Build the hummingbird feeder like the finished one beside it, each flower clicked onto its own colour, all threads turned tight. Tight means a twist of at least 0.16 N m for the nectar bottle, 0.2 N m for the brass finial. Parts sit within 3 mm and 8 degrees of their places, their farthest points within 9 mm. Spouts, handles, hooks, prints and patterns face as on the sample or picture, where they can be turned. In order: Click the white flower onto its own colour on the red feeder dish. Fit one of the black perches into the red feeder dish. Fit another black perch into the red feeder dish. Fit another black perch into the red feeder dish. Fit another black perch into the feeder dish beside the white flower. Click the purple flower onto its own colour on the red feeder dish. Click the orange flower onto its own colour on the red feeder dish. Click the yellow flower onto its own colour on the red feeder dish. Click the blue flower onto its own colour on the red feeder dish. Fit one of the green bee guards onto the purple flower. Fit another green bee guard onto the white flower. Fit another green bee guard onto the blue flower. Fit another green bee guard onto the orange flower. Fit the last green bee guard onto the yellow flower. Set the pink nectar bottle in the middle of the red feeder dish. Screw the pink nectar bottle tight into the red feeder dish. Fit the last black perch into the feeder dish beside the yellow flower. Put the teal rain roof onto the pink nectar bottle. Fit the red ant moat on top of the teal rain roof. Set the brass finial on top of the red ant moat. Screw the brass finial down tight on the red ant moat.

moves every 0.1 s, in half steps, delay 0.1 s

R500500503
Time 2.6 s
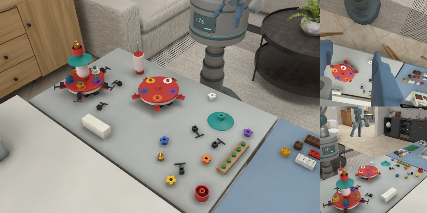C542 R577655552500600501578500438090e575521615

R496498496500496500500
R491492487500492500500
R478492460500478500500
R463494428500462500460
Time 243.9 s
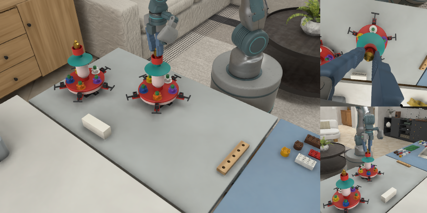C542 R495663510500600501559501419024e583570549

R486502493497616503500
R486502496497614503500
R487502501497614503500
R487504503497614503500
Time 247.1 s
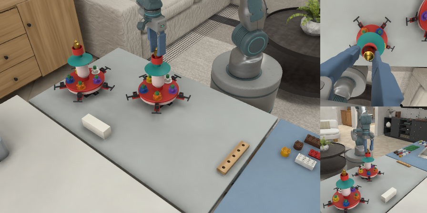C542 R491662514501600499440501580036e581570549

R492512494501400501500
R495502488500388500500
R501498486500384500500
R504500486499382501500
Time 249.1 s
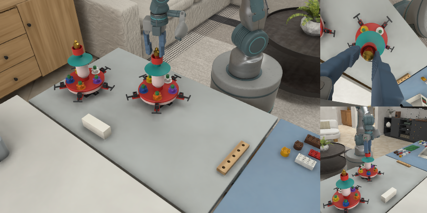C542 R496664511500600500598500479036e584569550

hold
R503500503500508500500
R501500499500538500500
R500500494500570500500
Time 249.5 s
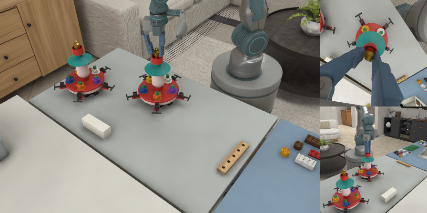C542 R496664511501600499598499482025e584569550

R499500493500594500500
R496500493500606500500
R495500494500612500500
R495500494500612500500
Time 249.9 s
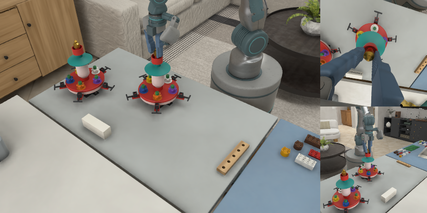C542 R495664509501600500568499427025e582570549

R495500497500612500500
R493500498500612500500
R494500500500612500500
R494500502500610500500
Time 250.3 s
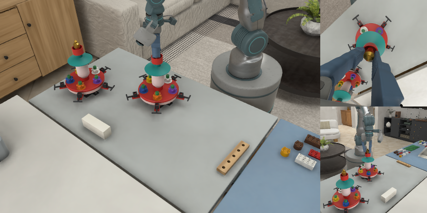C542 R492664509501600500491500400025e580570548

R494500502500612500500
R496500504500612500500
R497500505500612500500
R498500507500612500500
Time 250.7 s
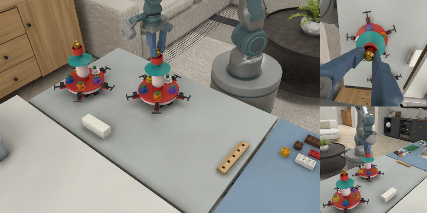C542 R490664510501600500421500439025e579570548

R500500506500612500500
R501500507500612500500
R502500506499614501500
R505500506499610501500
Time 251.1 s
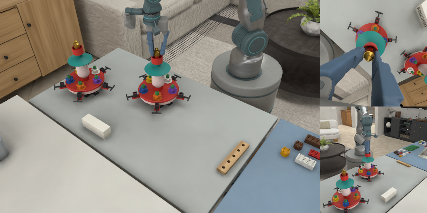C542 R490664513501600500401501516025e579570548

R505500503499600501500
R504500502500582500500
R501500499499548501500
hold
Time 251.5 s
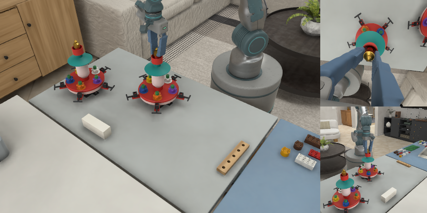C542 R491664515501600500437500578025e580570549

hold
R503502500500500500500
hold
hold
